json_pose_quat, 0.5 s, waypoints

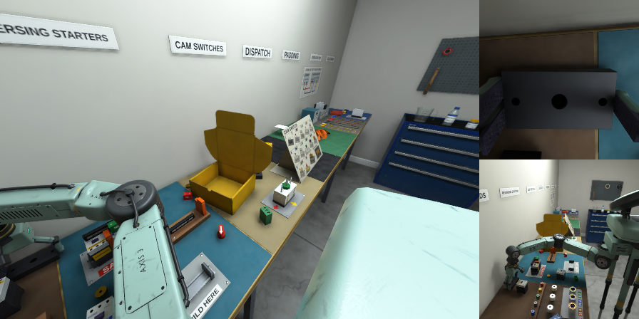R 856 132 18, 14 -1 -99, -9 -100 0, 101. Base. Camera 216 -68 525, 57 -65 -50, -75 -66 0
{"arm": {"position": [0.856, 0.132, 0.018], "rotation": [0.003, 0.997, -0.042, 0.070], "gripper": 0.101}, "base": [0.000, 0.000, 0.000]}

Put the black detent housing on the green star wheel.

{"arm": {"position": [0.820, 0.127, 0.118], "rotation": [0.003, 0.997, -0.043, 0.071], "gripper": 0.093}}
